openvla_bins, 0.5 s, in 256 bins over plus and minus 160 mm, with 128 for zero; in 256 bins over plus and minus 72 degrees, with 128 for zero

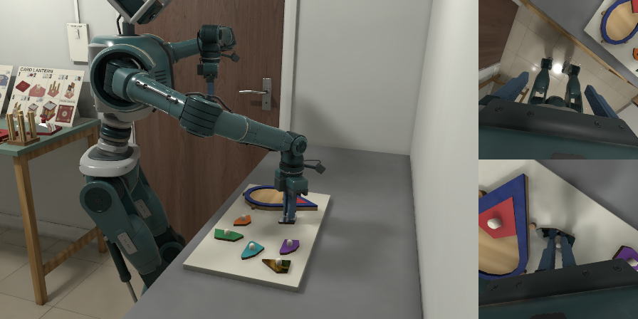R 144 153 1299, -2 94 33, 40 31 -86, 13. L -97 -212 1541, -1 94 33, 4 33 -94, 110. Base. Camera 607, 2 -94 -33

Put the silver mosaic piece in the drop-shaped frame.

127 83 144 128 109 121 0 128 128 128 128 128 128 255 128 128 128
